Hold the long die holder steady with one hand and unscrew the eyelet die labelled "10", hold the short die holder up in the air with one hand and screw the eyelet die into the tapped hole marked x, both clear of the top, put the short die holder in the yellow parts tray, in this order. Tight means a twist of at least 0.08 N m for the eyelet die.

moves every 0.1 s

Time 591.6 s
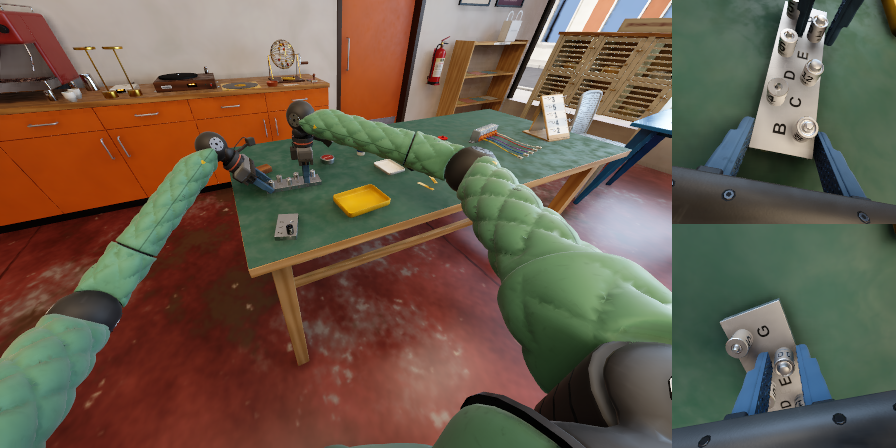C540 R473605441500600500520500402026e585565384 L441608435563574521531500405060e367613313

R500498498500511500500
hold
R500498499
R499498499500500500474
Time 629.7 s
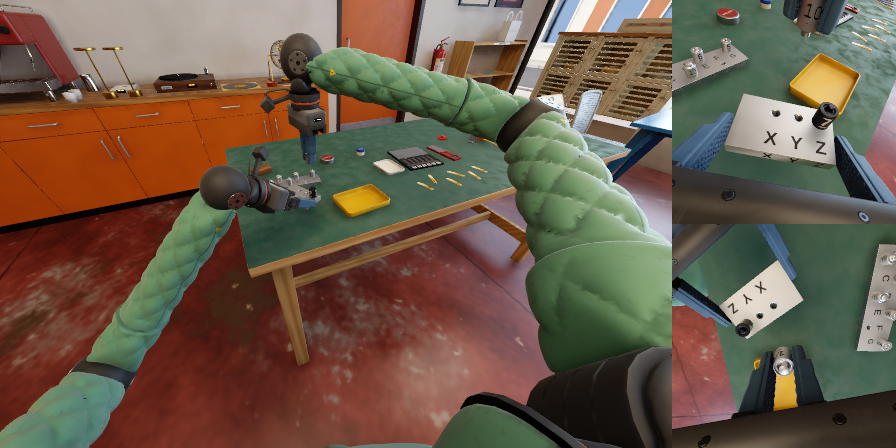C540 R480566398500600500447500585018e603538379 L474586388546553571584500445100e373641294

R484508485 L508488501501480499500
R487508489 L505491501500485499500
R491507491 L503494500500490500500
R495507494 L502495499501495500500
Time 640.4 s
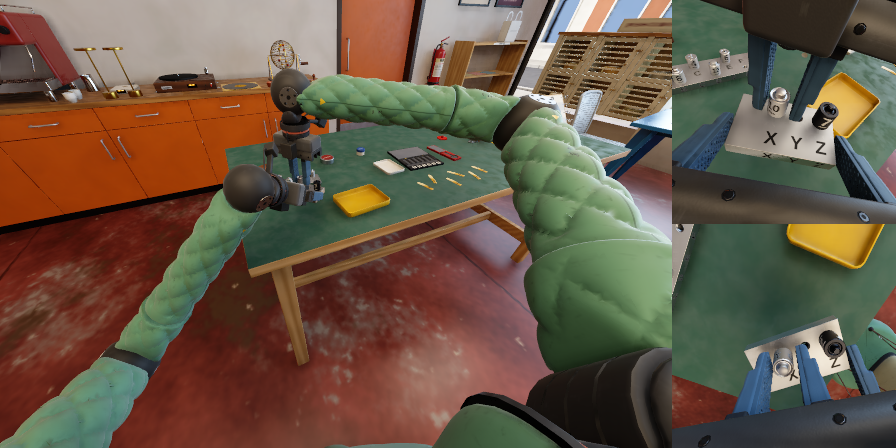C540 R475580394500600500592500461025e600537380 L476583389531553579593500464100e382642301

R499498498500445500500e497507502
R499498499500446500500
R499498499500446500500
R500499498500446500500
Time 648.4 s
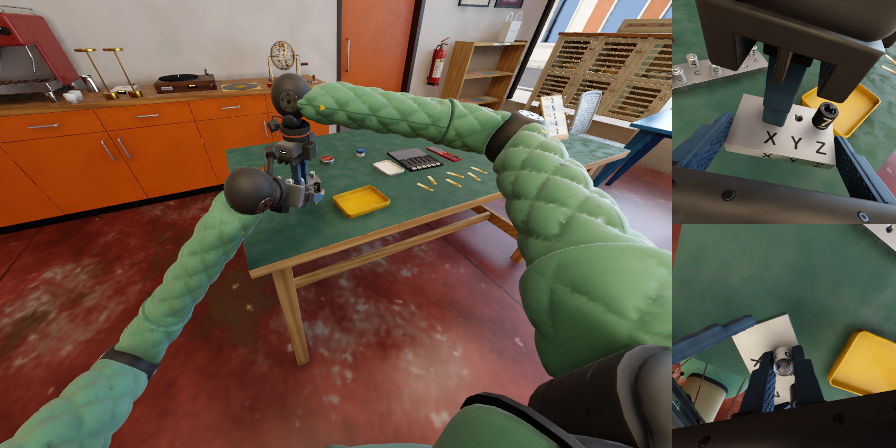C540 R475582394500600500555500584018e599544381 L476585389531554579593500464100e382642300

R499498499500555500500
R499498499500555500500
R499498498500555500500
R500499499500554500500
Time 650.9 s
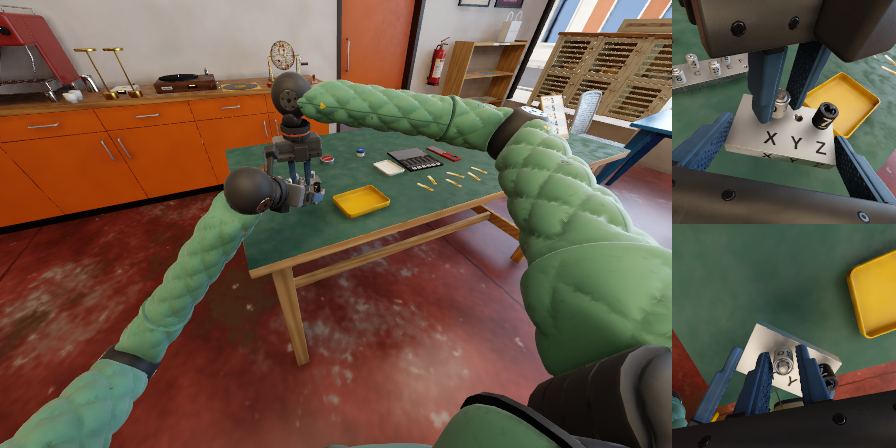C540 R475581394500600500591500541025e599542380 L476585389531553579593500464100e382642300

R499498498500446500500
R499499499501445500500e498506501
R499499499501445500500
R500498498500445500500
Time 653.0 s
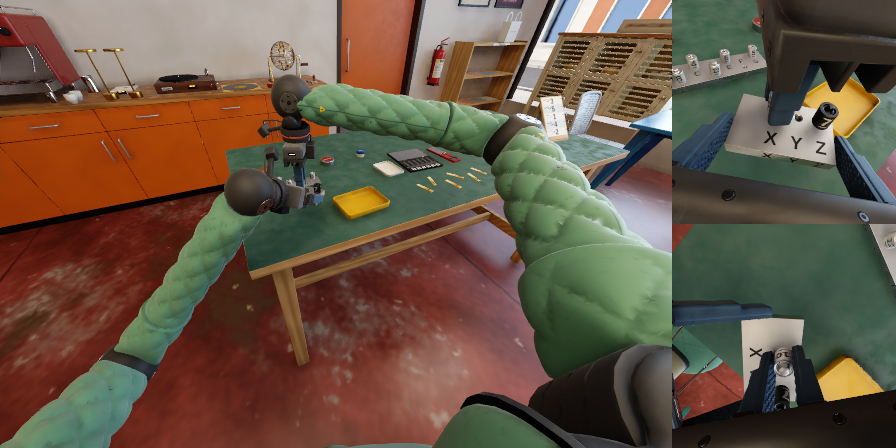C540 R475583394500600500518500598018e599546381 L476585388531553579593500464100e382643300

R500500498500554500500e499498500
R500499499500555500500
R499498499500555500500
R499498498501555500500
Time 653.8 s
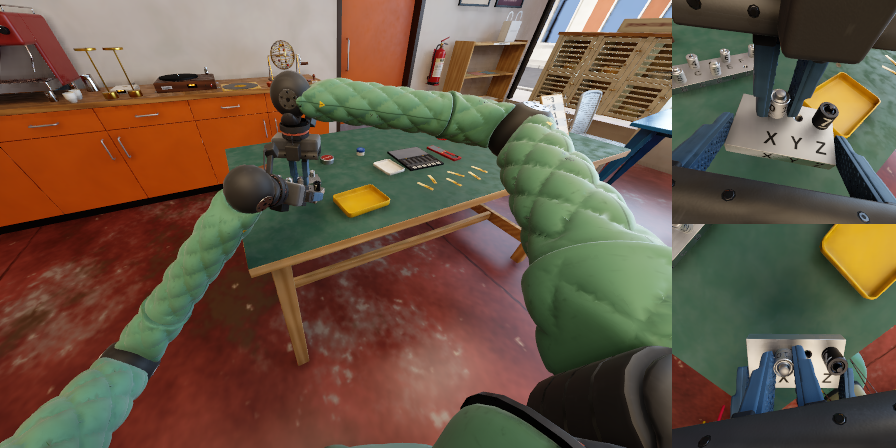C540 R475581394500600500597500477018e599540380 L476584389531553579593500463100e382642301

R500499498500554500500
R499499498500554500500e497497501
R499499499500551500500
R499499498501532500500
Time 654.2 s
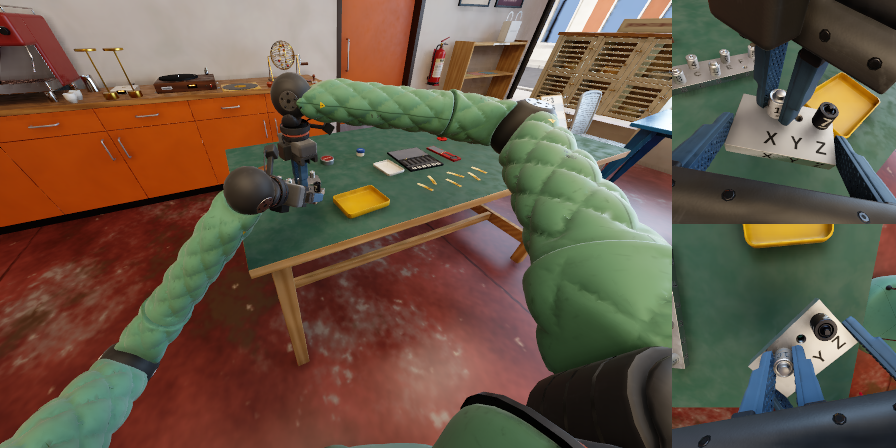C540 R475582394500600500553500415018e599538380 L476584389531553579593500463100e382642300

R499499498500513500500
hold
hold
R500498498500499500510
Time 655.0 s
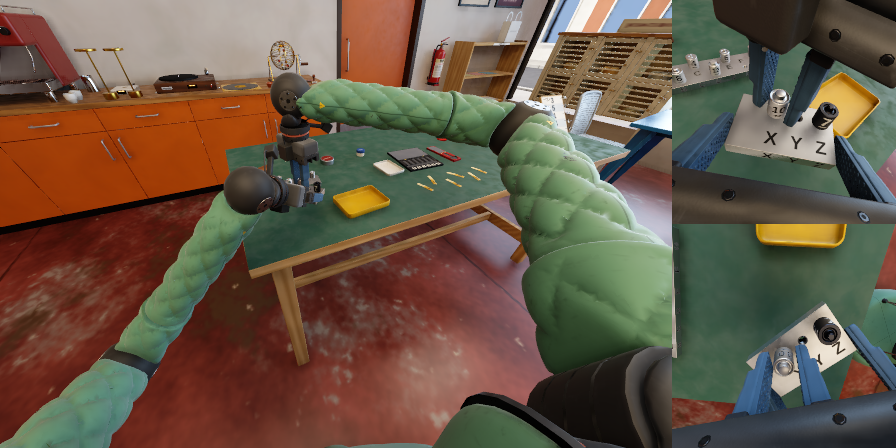C540 R475581394501600500569499428025e599539380 L476584389531553579593500464100e382642300

R500497498500445500500
R500498498500444500500
R500499499500445500500e497508502
R499499499500445500500
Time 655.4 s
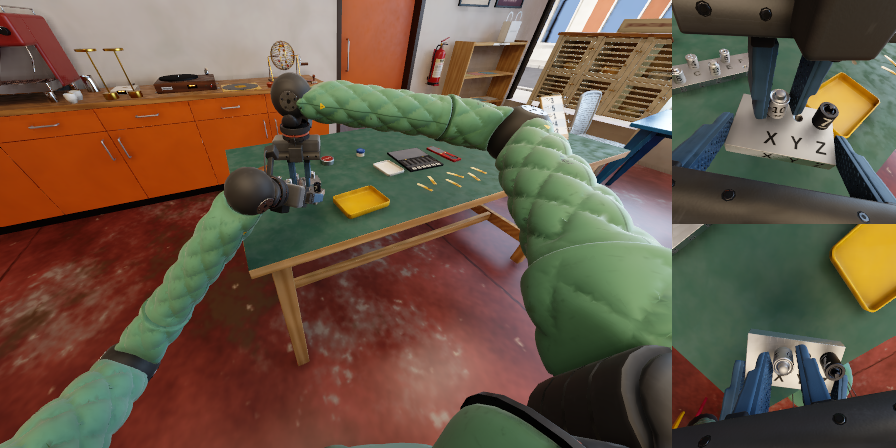C540 R475582394501600500599499512025e599542380 L476585389531553579593500464100e382643300

R499498498500446500500
R499499498500446500500
R499498499500446500500e499506501
R500498499500446500500
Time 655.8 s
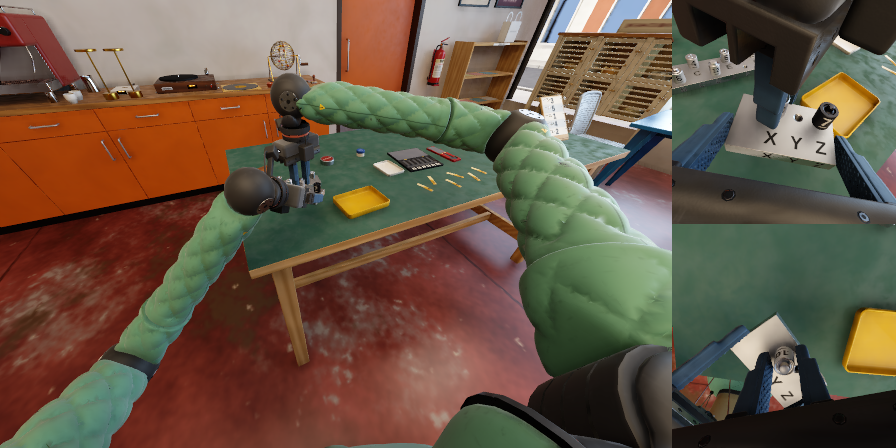C540 R475581394500600500560500580025e599543381 L476585389531553579593500464100e382642300

R500498499500445500500
R499498499500446500500
R499499498500445500500e498505501
R499500498500446500500
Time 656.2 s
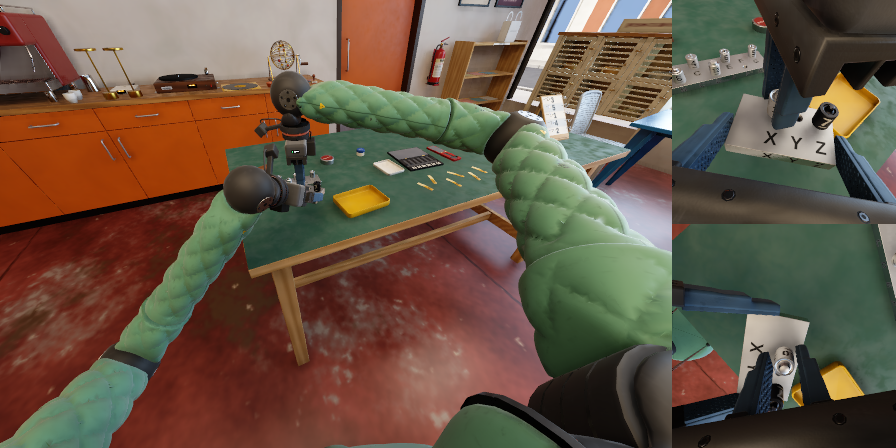C540 R475580394500600500482500598025e599544381 L476584389531553579593500464100e382641301

R499499499500450500500
R499499499500469500500
R500499498500489500500
hold
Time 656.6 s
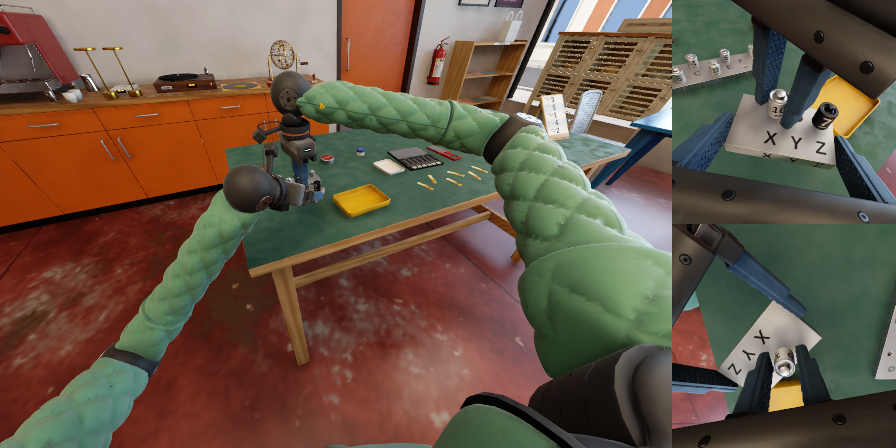C540 R475581394500600500447500585025e598545381 L476583389531553579593500464100e382642301

hold
R499498499500500500475
hold
hold
hold
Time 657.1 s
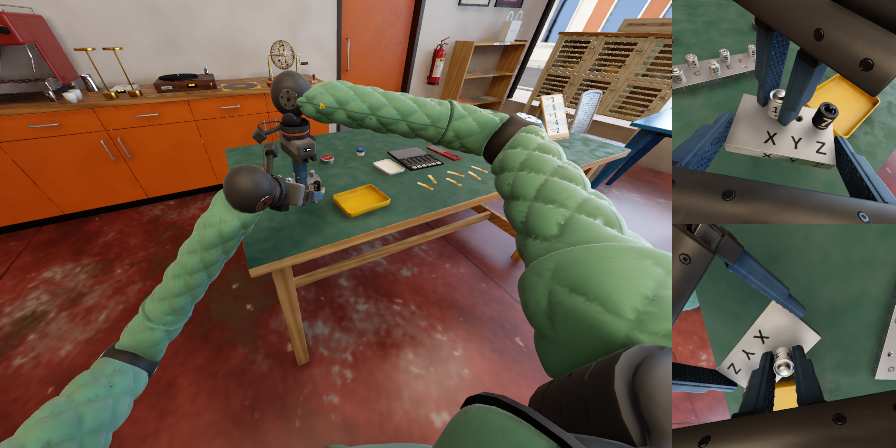C540 R475581394500600500447500585018e598545381 L476584389531553579593500464100e382642301

R499498498500504500500
R499498498501523500500
R499498498501543500500
R499499498500553500500e498499501
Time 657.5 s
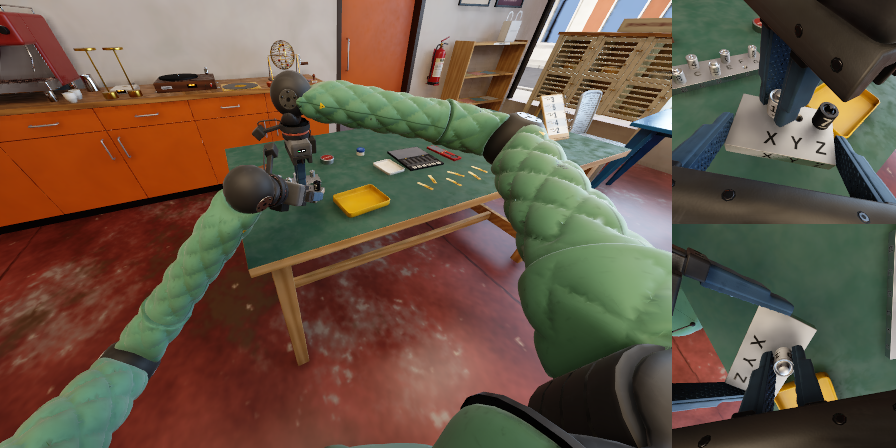C540 R475581394500600500477500597018e598545381 L476583389531553579593500464100e382642301

R500499499500555500500
R500498498500555500500
R500499498500555500500e500499500
R499498499501555500500
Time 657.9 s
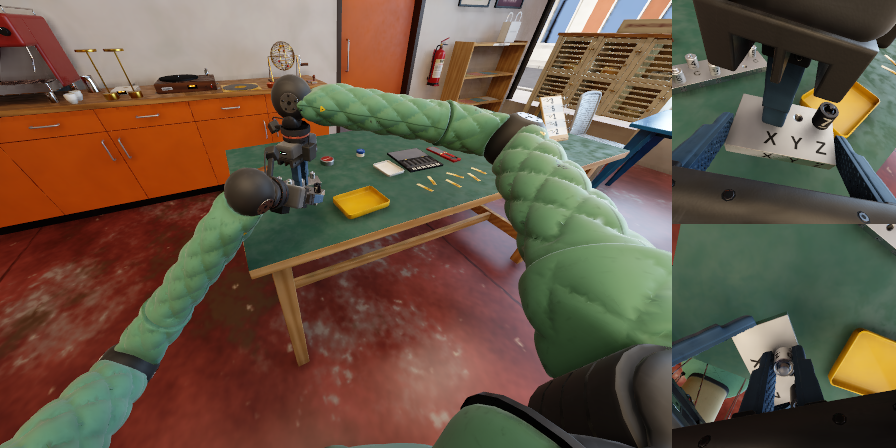C540 R475582394500600500555500584018e599544381 L476585389531553579593500463100e382642300

R499498499501555500500
R499498499500555500500
R499499498500554500500e500496500
R500498499501554500500
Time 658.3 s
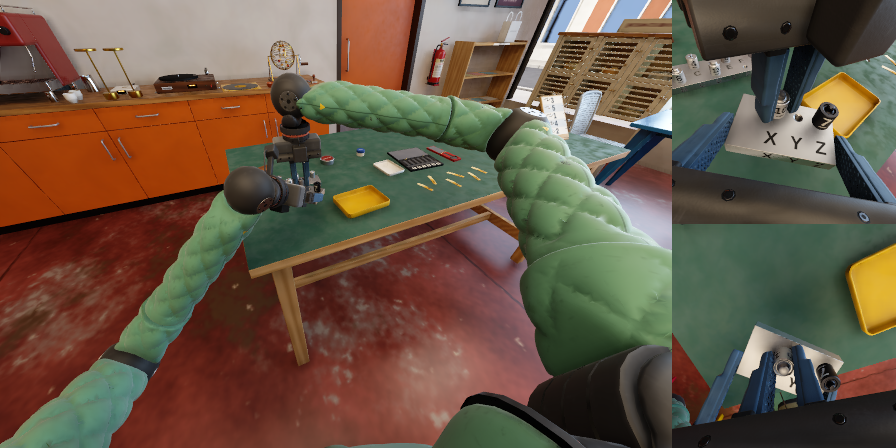C540 R475582394500600500598500518018e599542380 L476584389531553579593500463100e382642301

R499498498501555500500
R499498498501556500500
R499499499500555500500
R500499499500555500500
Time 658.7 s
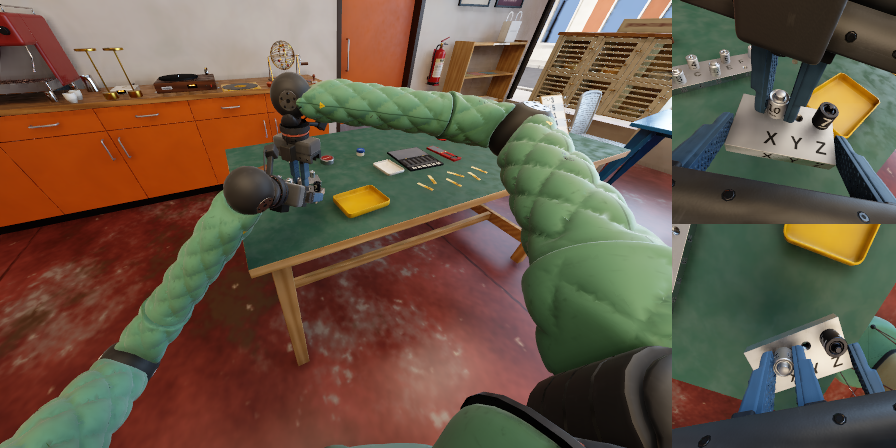C540 R475581394500600500581499441018e599540380 L476584389531553579593500464100e382642301

R500498499501551500500e500496500
R500498498501532500500
R499498498501512500500
hold
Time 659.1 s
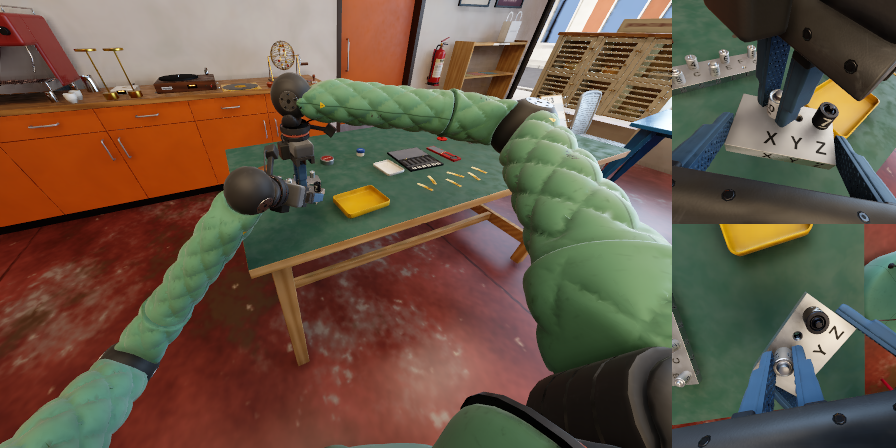C540 R475582394500600500543500410018e599538380 L476584389531553579593500463100e382642300

hold
R500498499500499500510
R500498499500495500507
R499497499501477500500
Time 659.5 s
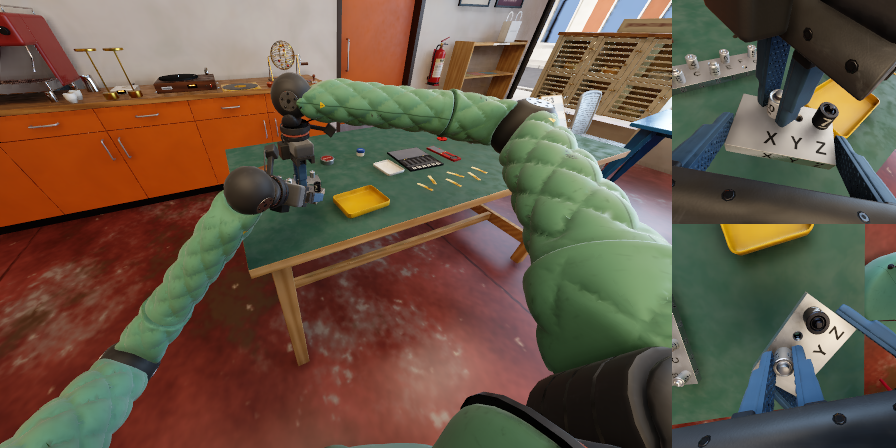C540 R475582394500600500546500411021e599538380 L476584389531553579593500463100e382642301

R499496498501458500500
R499497498500449500500
R500498499500446500500e496508502
R500499499500445500500
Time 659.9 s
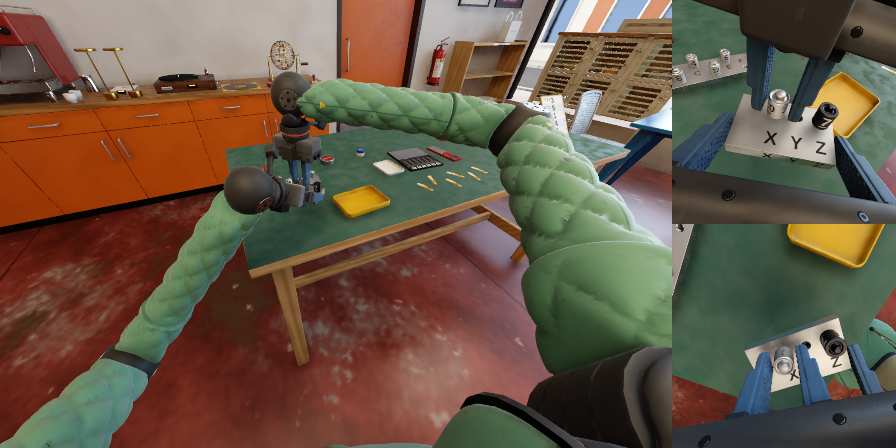C540 R475581394500600500592500461025e599540380 L476584389531553579593500464100e382642300

R500498498500444500500
R499499498500445500500e495508502
R499498499500446500500
R499498499501446500500
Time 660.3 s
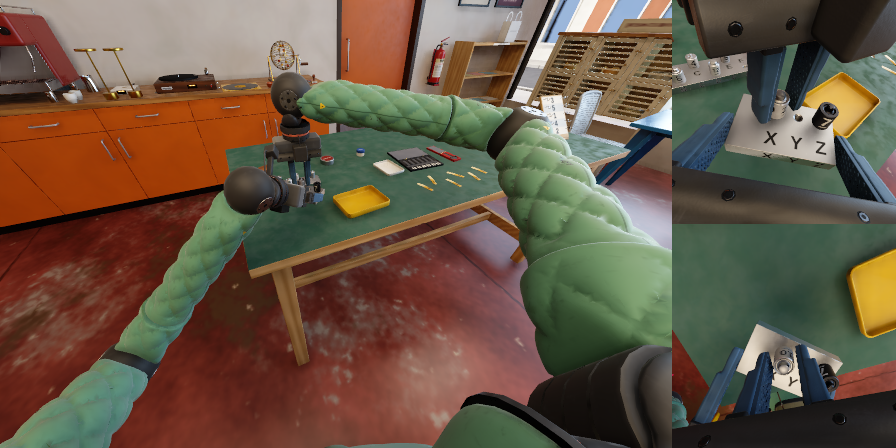C540 R475581394500600500591500541025e599542380 L476584389531553579593500464100e382642300

R499498498501446500500
R499498498500445500500e495506502
R500499499500445500500
R500499499500445500500
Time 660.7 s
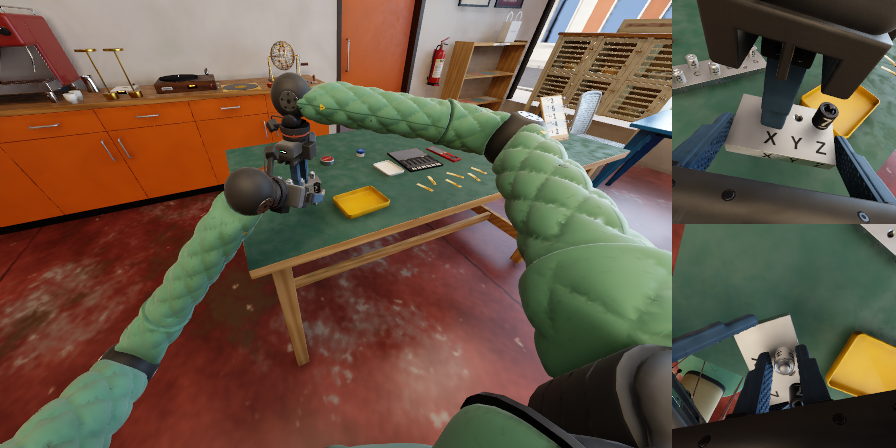C540 R475582394500600500533500594025e599545381 L476585389531553579593500464100e382642300

R500499498500445499500
R499498498500446500500e497504501
R499499498500450500500
R499499499500468500500
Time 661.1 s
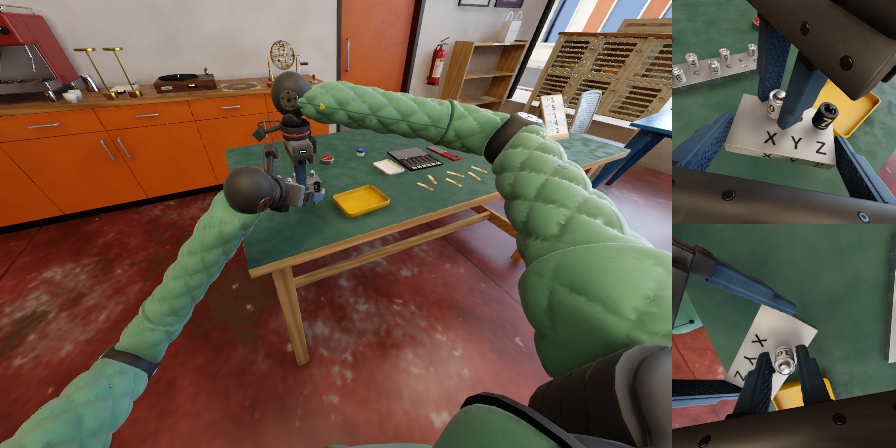C540 R475581394500600500457500590025e599545381 L476584389531553579593500464100e382642301

hold
hold
hold
R500499498500500500475
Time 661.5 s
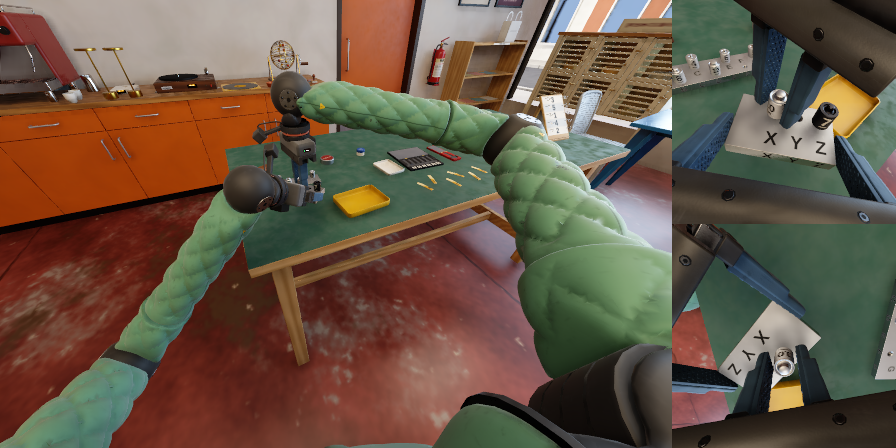C540 R475581394500600500447500585025e598546381 L476584389531553579593500464100e382642301

hold
hold
R499498499
R499498499501504500500
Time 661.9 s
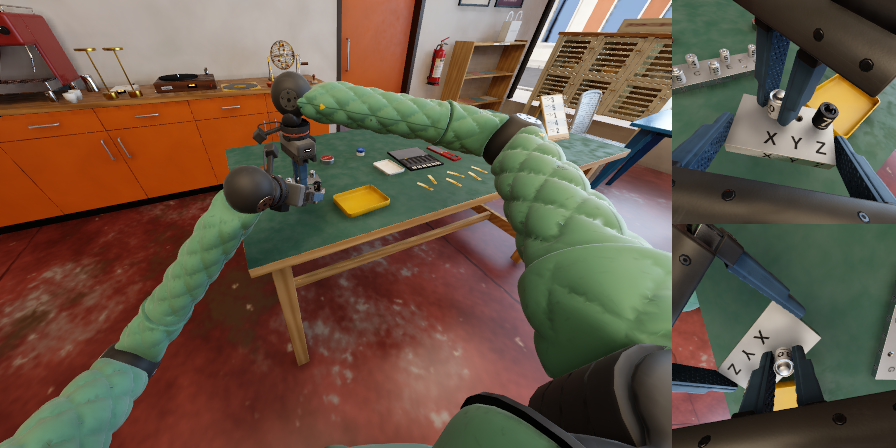C540 R475581394500600500447500585018e598546381 L476584389531553579593500464100e382642301

R499498498501523500500
R500498498500543500500
R500498498500553500500
R499499499500553500500e497498501
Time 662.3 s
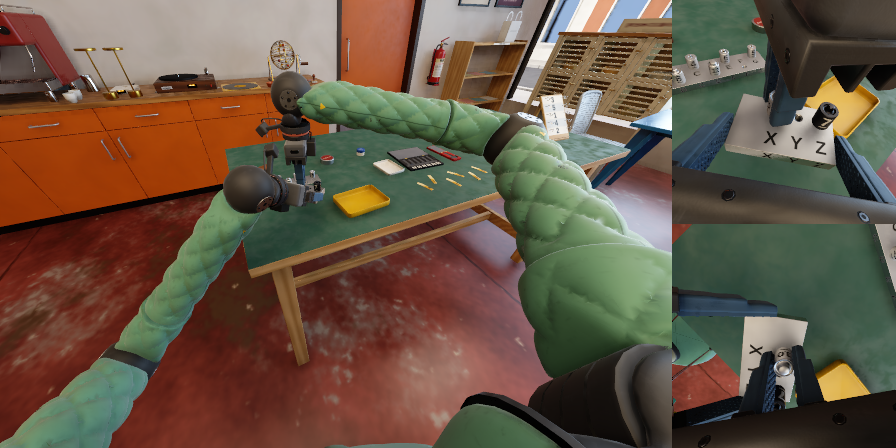C540 R475581394500600500507500600018e599545381 L476584389531553579593500463100e382642301

R499499499500554500500
R499498498500555500500
R500499498500554500500
R500498499500555500500e499496500
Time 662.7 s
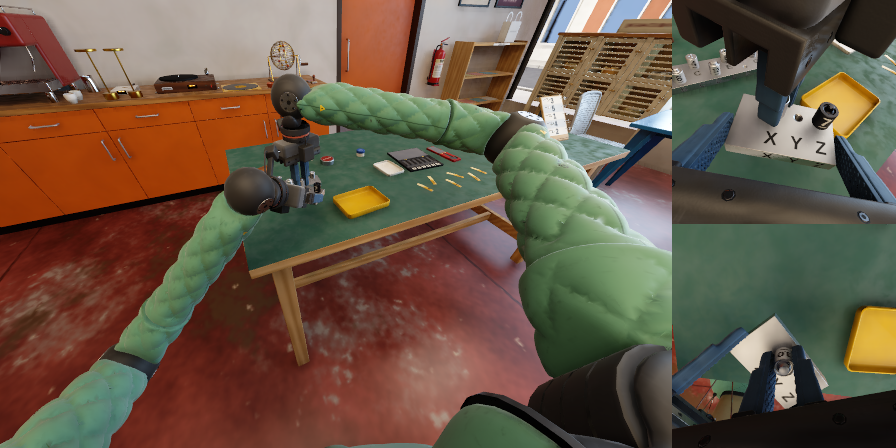C540 R475582394500600500577500563018e599545381 L476585389531553579593500463100e382642300

R499498499500555500500
R499498498501554500500
R499498498501556500500
R499498498500555500500
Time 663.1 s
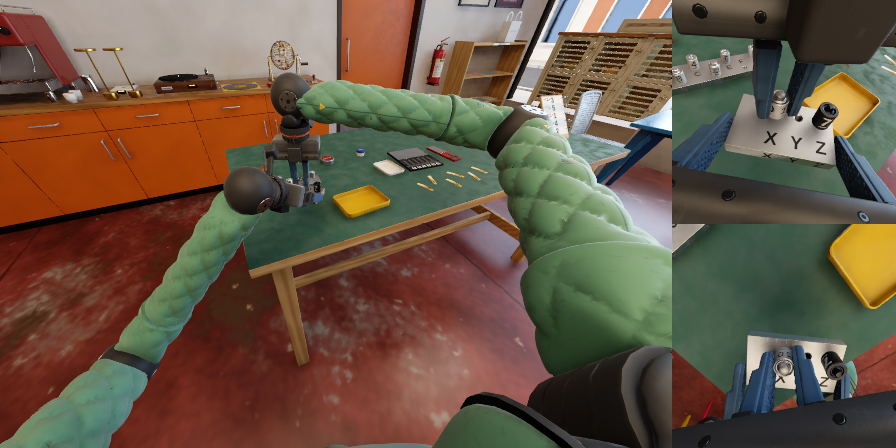C540 R475582394501600500599499487018e599542380 L476584389531553579593500464100e382642300

R500499499500554501500e499497500
R500499499501554500500
R500498498501554500500
R499498498500551500500
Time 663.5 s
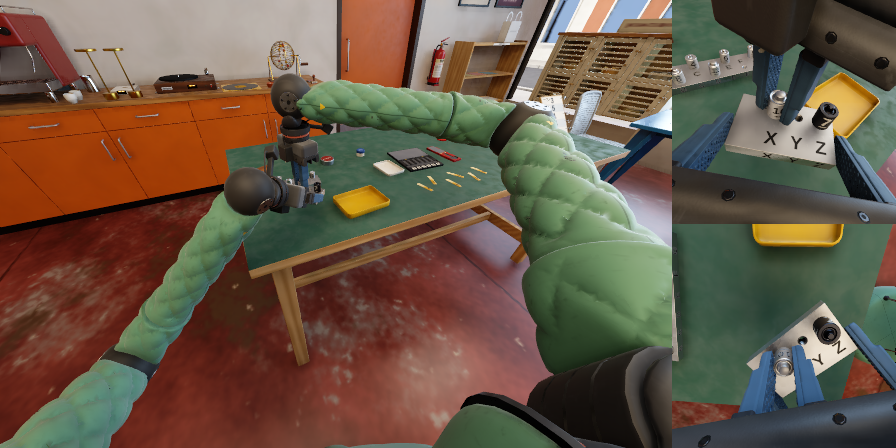C540 R475582394500600500559500419018e599539380 L476585389531553579593500463100e382642300

R499498499500532500500
R499498499500511500500
hold
hold
R499498498501500500510
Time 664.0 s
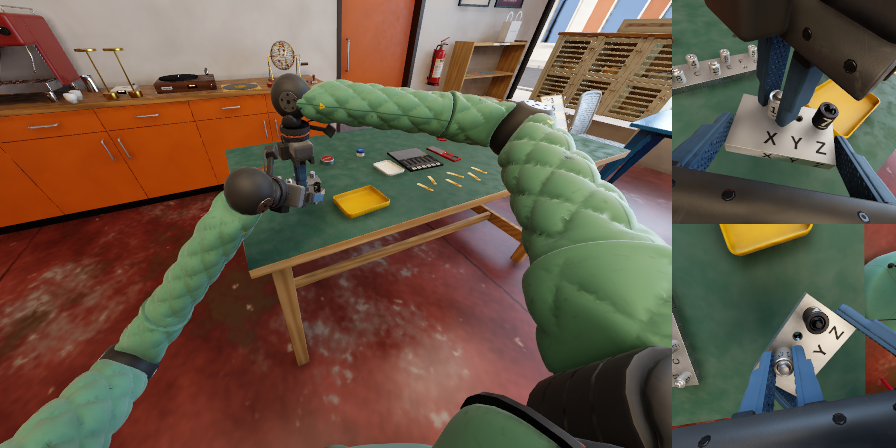C540 R475582394500600500543499410018e599539380 L476585389531553579593500464100e382642300

R499498498501496500507
R499497498500477500500
R500497499500457500500e499505501
R500497499500447500500
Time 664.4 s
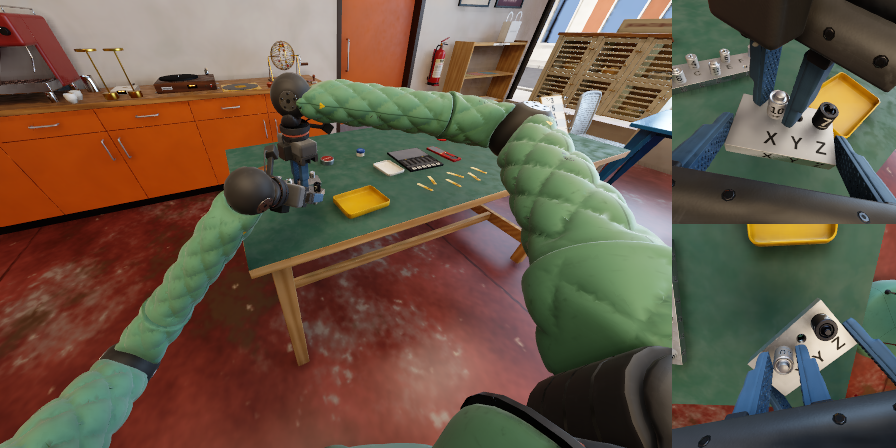C540 R475581394500600500570500429025e599539380 L476584389531553579593500464100e382642300

R500498498500447500500
R499498498500445500500
R499499499500445500500e496508502
R499499499500446500500
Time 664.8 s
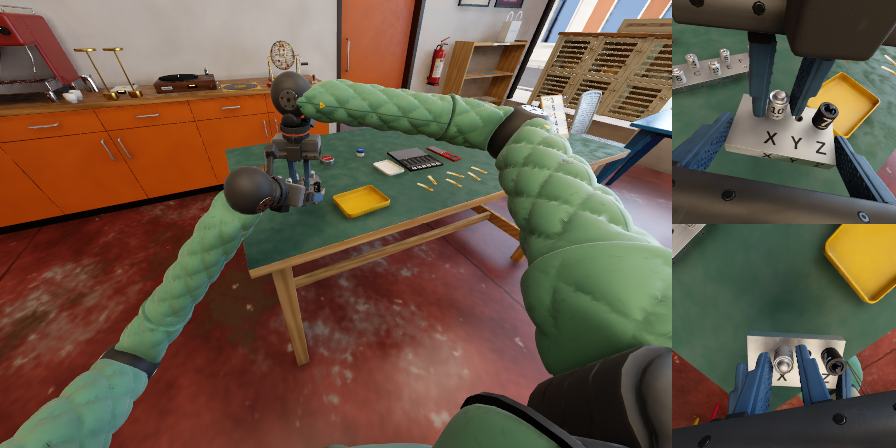C540 R475581394500600500600500502025e599542380 L476584389531553579593500464100e382642301

R499498499500446500500
R500498498500445500500e496508502
R500498498501446500500
R499499498501446500500
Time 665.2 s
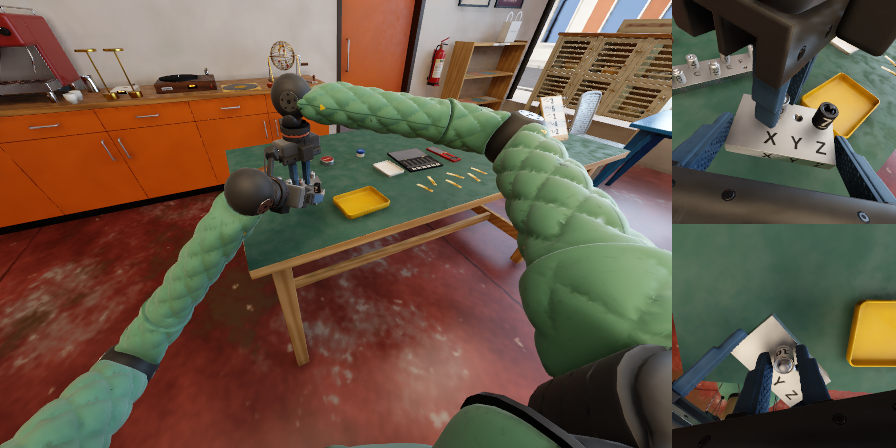C540 R475582394500600500567500574025e599545381 L476585389531553579593500464100e382643300

R499500499500446500500e498506501
R499498499500445500500
R500498499500446500500
R500499498500445499500
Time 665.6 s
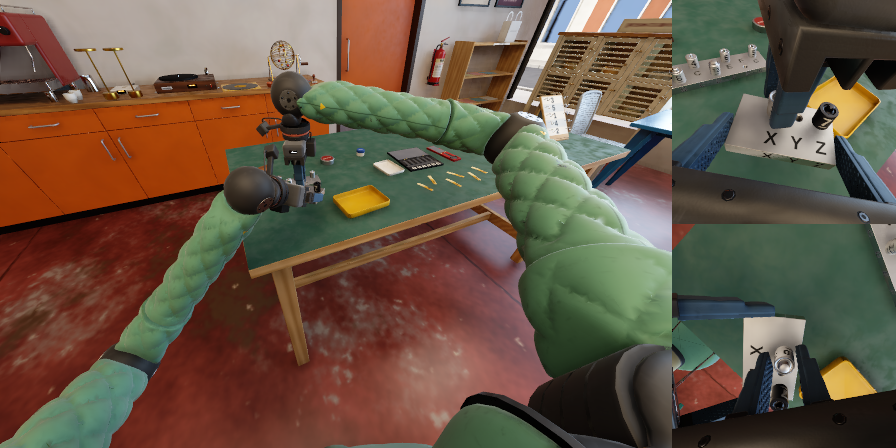C540 R475581394500600500493500600025e599545381 L476584389531553579593500464100e382642300

R500500498500450499500
R499499498500468500500
hold
hold
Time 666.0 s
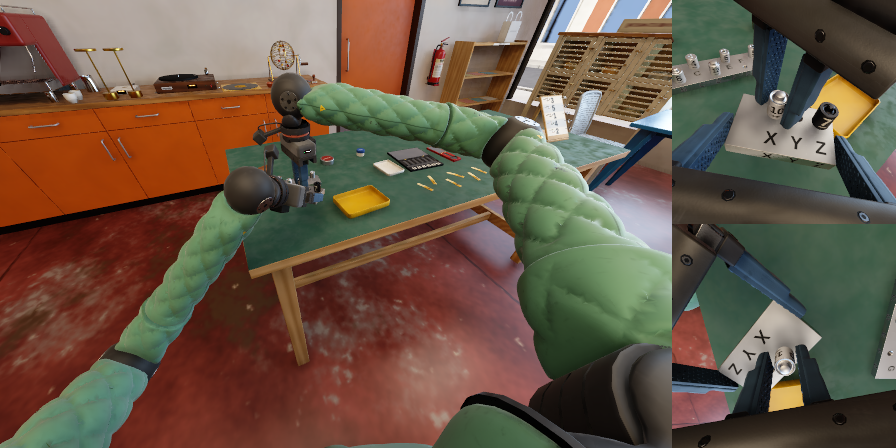C540 R475582394500600500447500585025e598547381 L476584389531553579593500464100e382642300

R499498499500500500500
hold
hold
R499499498500500500475
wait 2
